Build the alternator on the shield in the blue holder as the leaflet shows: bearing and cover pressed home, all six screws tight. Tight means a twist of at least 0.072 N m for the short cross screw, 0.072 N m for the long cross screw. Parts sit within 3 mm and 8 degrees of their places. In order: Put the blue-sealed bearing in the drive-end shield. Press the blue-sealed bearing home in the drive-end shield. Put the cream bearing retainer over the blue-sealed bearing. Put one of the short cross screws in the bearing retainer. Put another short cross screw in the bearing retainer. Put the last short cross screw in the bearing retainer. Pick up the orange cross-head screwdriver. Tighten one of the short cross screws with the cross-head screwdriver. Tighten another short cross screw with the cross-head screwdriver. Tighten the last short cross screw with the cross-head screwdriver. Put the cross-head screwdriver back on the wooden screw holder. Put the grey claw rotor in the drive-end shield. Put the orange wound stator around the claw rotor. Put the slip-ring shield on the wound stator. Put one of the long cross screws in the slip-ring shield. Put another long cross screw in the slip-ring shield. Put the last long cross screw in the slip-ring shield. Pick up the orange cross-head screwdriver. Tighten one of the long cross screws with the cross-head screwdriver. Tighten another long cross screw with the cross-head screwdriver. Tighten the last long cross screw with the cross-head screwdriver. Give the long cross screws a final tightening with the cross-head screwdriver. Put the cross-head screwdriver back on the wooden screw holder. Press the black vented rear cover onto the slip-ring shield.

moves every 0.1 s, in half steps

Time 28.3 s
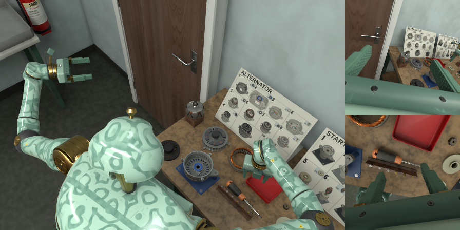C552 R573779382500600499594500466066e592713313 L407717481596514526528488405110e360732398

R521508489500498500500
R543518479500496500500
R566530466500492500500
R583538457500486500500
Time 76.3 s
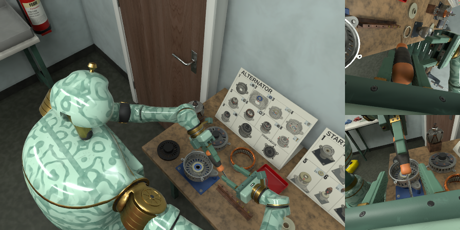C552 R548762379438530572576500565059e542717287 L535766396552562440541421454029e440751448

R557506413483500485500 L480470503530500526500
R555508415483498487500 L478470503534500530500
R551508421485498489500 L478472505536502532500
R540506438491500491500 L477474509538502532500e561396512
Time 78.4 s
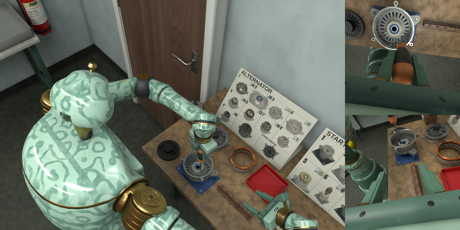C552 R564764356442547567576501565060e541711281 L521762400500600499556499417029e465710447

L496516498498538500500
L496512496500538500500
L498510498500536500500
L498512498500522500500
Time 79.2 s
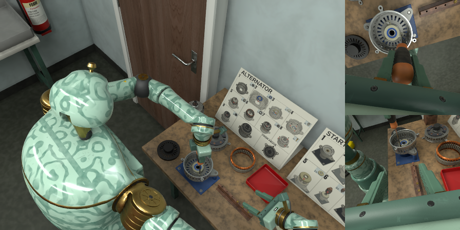C552 R563764356442547567576500565060e541711281 L520766399499600498513498401029e465710447

L500508500502598502500e506482494
L498508502502610502500e504478498
L498508502502614502500e504482496
L498508502502614502500e504480496
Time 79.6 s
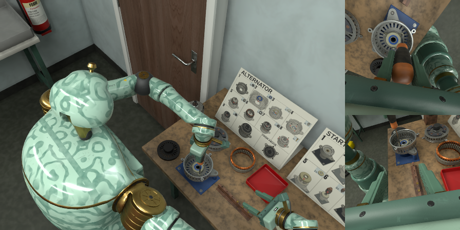C552 R563764356442547567576500565060e541711281 L520766399498600499439498420029e466705446

L498508502502614502500
L500508502502614502500
L500508502502614502500
L500508502502614502500
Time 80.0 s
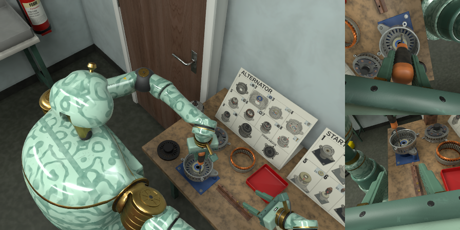C552 R563764356442547567576500565060e541711281 L520766399498600501400498493029e467699445

L498508502502614502500e502488496
L500508502502614502500e500488498
L500508502502614502500e500486498
L500508502502614500500e500488500
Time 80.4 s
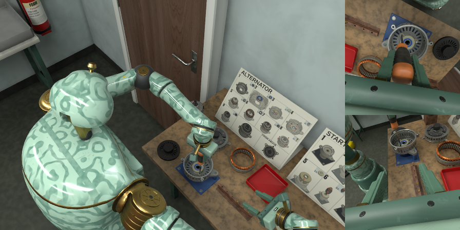C552 R563764356442547567576500565060e541711281 L520766399499600502422498562029e467696445

L500508502502606500500e500490500
L500508502502568500500e500498500
Le500502500
Re500494500 L500508502502504500500
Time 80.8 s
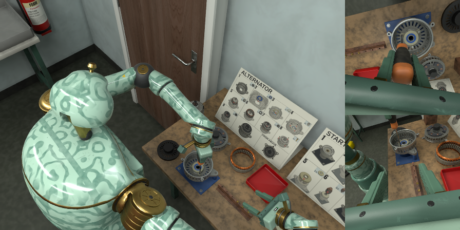C552 R563764356443547567576500565060e541711281 L520766399501600502472499596029e467694445

hold
hold
L500492502500496500500
L500480502498488500500
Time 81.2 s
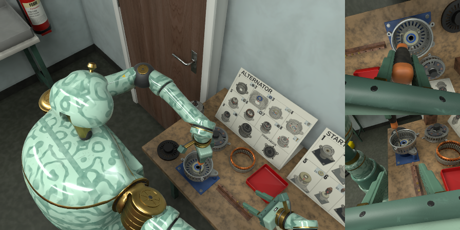C552 R563764356442547567576501565060e541710281 L520766399501600502472499596029e467693445

L500480502498466500500
L498490500500442500500
L498498498500416500500
L498500498498398498500
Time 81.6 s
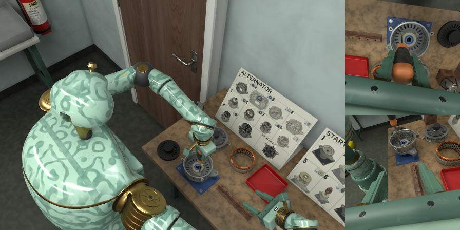C552 R564764356442547567576501565060e541710281 L520763399500600501443499582029e467693445

L500500500498392498500
L498500502498390498500e500522504
L498500500500388498500
L498500500500388498500
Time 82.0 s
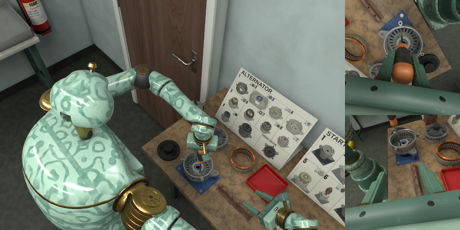C552 R564764356442547567576501565060e541710281 L520764400499600501400499505029e467697446

L500498498498388498500
L498500500498388498500e498528504
L498500500498388498500
L498500500498388498500
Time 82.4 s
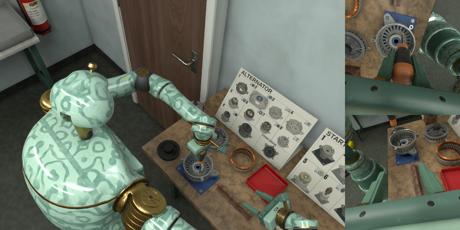C552 R564764356442547567576501565060e541710281 L520764399499600500423499436029e466702447

L500500500500386500500
L500500500500388500500
L500500498498388498500
L500500500498388498500e496532500
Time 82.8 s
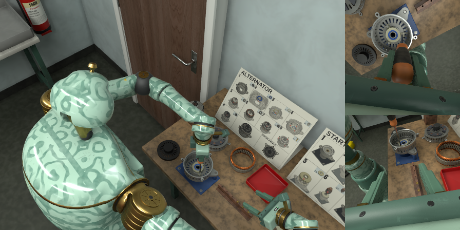C552 R564764356442547567576501565060e541710281 L520764399500600499507499400029e466707447

L498500500500388500500
L498500498500388500500
L500500498500388498500e498512498
L498500500498388498500e498504502
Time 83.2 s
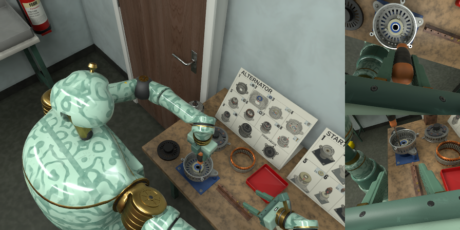C552 R564764356442547567576501565060e541710281 L520764399500600499572499431029e465712446

L500500502498388498500e500496502
L500500500498388500500e500498500
L498500500500388500500e502500496
L498500500500396500500e500496500
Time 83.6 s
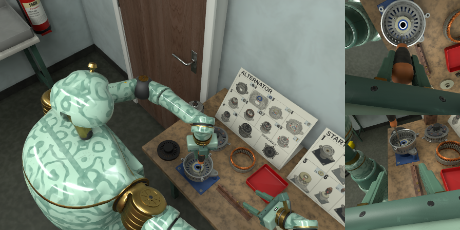C552 R564764356442547567576501565060e541710281 L520765400501600500598499518029e465712446

L498506498498434500500
L498512498500480500500
L500512500500514500500
L500506500500538500500
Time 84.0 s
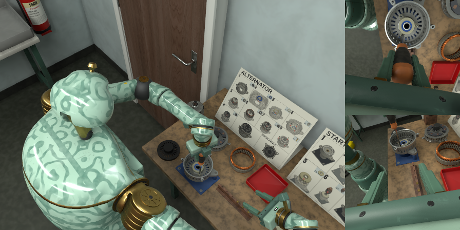C552 R564764356442547567576501565060e541710281 L520766399501600500591499541029e465712446

L498506500500572500500
L498506500502600500500
L498504500502614502500
L498504500502616502500
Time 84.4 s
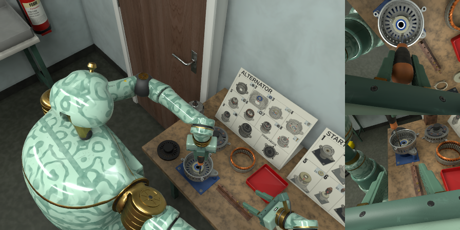C552 R563764356442547567576500565060e541710281 L520766399501600499597499476029e465708447

L498504500502616502500
L500504502502618500500
L500504502502618500500e502488498
L500504500502616500500
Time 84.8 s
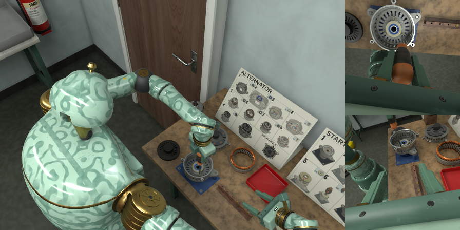C552 R563764356442547567576500565060e541710281 L520766399499600498544499410029e466703447

L500504500502616500500
L500504500502616500500
L500504500500616500500
L500504502500616500500
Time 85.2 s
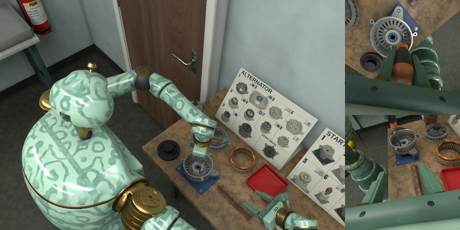C552 R563764356442547567576500565060e541710281 L520766399498600500472499404029e467698445

L500504500500618500500e500492500
L500504500500618500500
L500504500500618500500
L500504500500616500500
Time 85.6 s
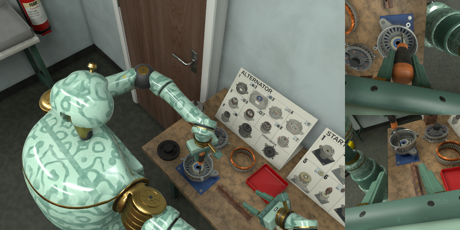C552 R563764356442547567576500565060e541710281 L520766399499600501405499470029e467695445

L500504498500616500500
L500504498500618502500
L500504498500618502500
L498504500500616502500
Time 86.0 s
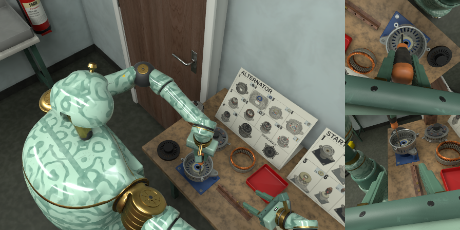C552 R563764356442547567576500565060e541710281 L520766399499600501410499543029e468691443

L498504500500618502500
L498504500500610502500
L498504498502568502500
L498504498502526500500
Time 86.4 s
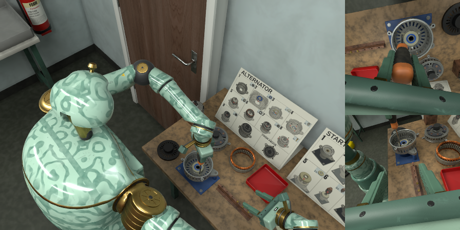C552 R563764356442547567576501565060e541710281 L520766399501600501468499595029e468689443

hold
hold
L498490502498496502500
L498480500498490500500e498496506
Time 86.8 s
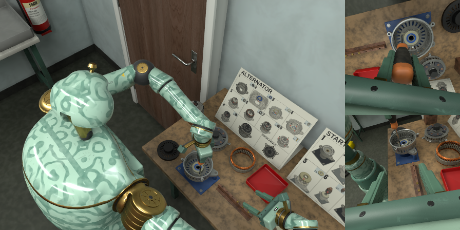C552 R564764356442547567576501565060e541710281 L520766399501600501472499596029e468688443

L498482500500468500500e498498504
L498492500500442500500e500506502
L500498500498416498500
L500500500498398498500
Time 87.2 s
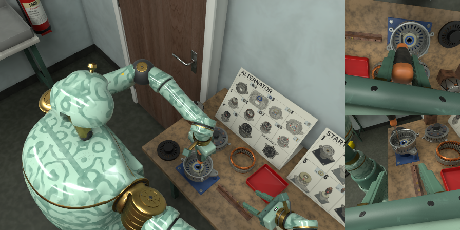C552 R563764356442547567576501565060e541710281 L520764399500600501436499577029e467689444

L500500500498390498500
L498500500500388498500
L498500500500388500500
L498500500498388498500
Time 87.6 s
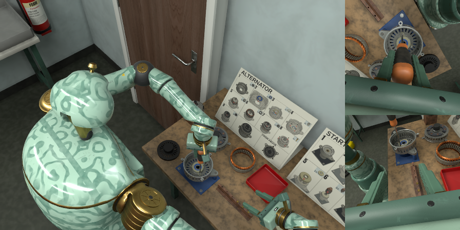C552 R564764356442547567576500565060e541710281 L520764399499600501400499505029e467691444

L498500500498388498500
L498500500498388498500
L500498500500388498500
L500498498500388500500e496522506
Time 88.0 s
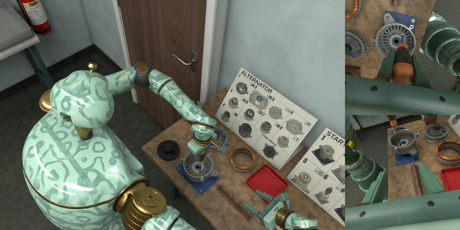C552 R564764356442547567576501565060e541710281 L520764399499600500430500428029e467694445

L498500498498388500500
L498500500498388498500
L500500500500388498500
L500500500500388500500
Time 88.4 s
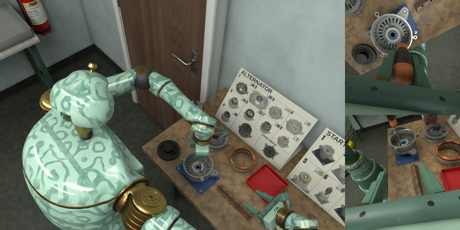C552 R564764356442547567576501565060e541710281 L520764399499600499507499400029e467699446

L500500498500388498500
L498500500500388498500
L498500500498388498500
L498500500498388500500e496532500
